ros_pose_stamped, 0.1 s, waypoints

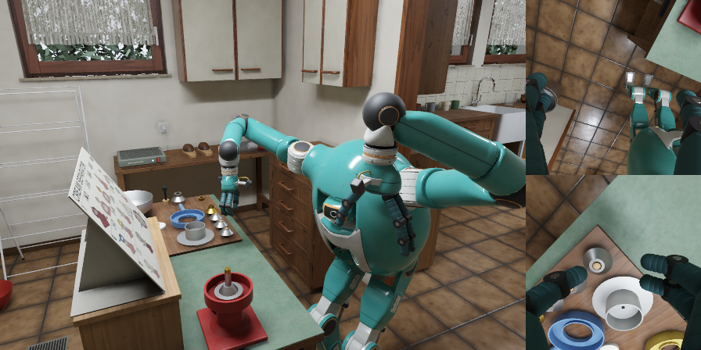R 349 -326 140, 0 1 -100, 80 60 1, 51, tips 0 -35 139, 12 33 137, -12 33 137. L 440 338 356, 0 -1 -100, 9 -100 1, 126, tips 0 75 145, 12 -74 147, -12 -74 147. Base. Camera 983 697 685, -58 -75 -32, -79 61 -1
right_pose: {position: {x: 0.3490, y: -0.3262, z: 0.1404}, orientation: {x: -0.447, y: -0.895, z: -0.005, w: 0.003}}
right_gripper: {position: 0.0508}
right_thumb: {thumb_x: 0.0000, thumb_y: -0.0346, thumb_z: 0.1385}
right_index: {index_x: 0.0115, index_y: 0.0333, index_z: 0.1367}
right_middle: {middle_x: -0.0115, middle_y: 0.0333, middle_z: 0.1367}
left_pose: {position: {x: 0.4404, y: 0.3375, z: 0.3561}, orientation: {x: 0.999, y: 0.043, z: -0.001, w: 0.004}}
left_gripper: {position: 0.1261}
left_thumb: {thumb_x: 0.0000, thumb_y: 0.0751, thumb_z: 0.1454}
left_index: {index_x: 0.0115, index_y: -0.0741, index_z: 0.1465}
left_middle: {middle_x: -0.0115, middle_y: -0.0741, middle_z: 0.1465}
base: {forward: 0.0000, left: 0.0000, turn_left: 0.000}

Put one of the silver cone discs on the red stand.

right_pose: {position: {x: 0.3459, y: -0.3578, z: 0.1089}, orientation: {x: -0.488, y: -0.873, z: -0.008, w: 0.001}}
right_gripper: {position: 0.0574}
right_thumb: {thumb_x: 0.0000, thumb_y: -0.0377, thumb_z: 0.1366}
right_index: {index_x: 0.0115, index_y: 0.0371, index_z: 0.1372}
right_middle: {middle_x: -0.0115, middle_y: 0.0371, middle_z: 0.1372}
left_pose: {position: {x: 0.4402, y: 0.3375, z: 0.3559}, orientation: {x: 0.999, y: 0.043, z: -0.001, w: 0.004}}
base: {forward: 0.0003, left: 0.0001, turn_left: 0.000}
